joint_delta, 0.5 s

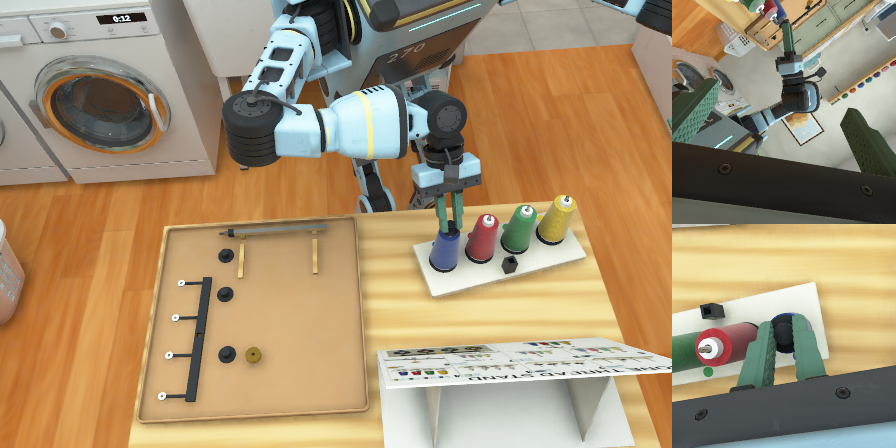R joints 131 44 -100 123 -113 84 93, 518 -192 155, 49 -10 -87, -21 -98 0, 17. L joints 115 27 -56 41 133 -105 52, 616 184 318, -27 -89 -38, 50 -46 73, 110. Torso joints 384. Base. Camera 954 -587 1008, -52 20 -83, 44 89 -6

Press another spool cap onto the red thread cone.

R546520515542547534510517 L499499499499499500499500 B500500500
